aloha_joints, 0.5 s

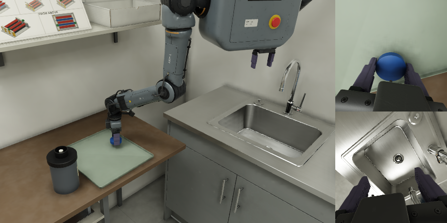R joints -45 120 9 129 -46 -6 141, 314 -380 371, 0 0 -100, 0 -100 0, 94. L joints 1 -3 32 68 7 -67 47, 342 420 39, 0 0 -100, 100 -9 0, 58. Torso joints 761. Base. Camera -919 668 888, 81 -34 -47, -36 -93 4
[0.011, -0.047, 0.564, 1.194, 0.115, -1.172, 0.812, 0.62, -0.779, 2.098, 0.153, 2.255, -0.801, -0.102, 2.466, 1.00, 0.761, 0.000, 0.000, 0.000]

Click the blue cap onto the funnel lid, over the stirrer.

[-0.076, -0.094, 0.828, 1.555, 0.020, -1.430, 0.718, 0.50, -0.779, 2.098, 0.153, 2.255, -0.801, -0.102, 2.466, 1.00, 0.761, 0.000, 0.000, 0.000]
